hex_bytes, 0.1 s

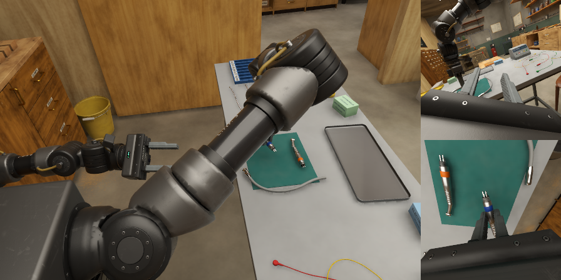R 123 628 714, -9 99 8, -88 -4 -47, 15. L -136 517 543, 98 -7 -16, -10 53 -84, 44. Camera 1542, -5 65 76, 100 8 0

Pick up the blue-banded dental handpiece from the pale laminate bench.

80E8C679E79272F6E3FFD7FF7FD803800800800994
